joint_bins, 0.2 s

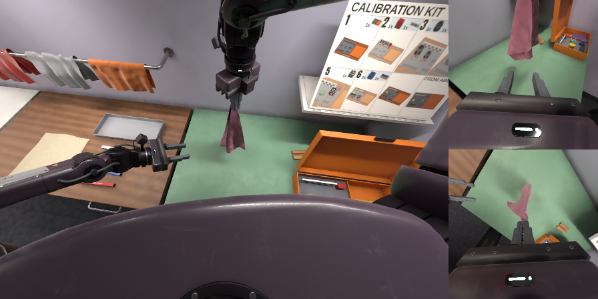R joints 132 22 -117 105 -71 35 135, 452 -74 367, 0 0 -100, 58 -82 0, 2. L joints 75 79 -117 120 -3 21 51, 400 121 196, 27 -87 -41, -96 -30 0, 40. Torso joints 800. Base. Head -6 62. Camera 119 -5 712, 47 -5 -88, -10 -99 0

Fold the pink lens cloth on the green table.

128 128 128 128 128 128 128 0 128 128 128 128 128 128 128 94 128 128 128 128 128 128
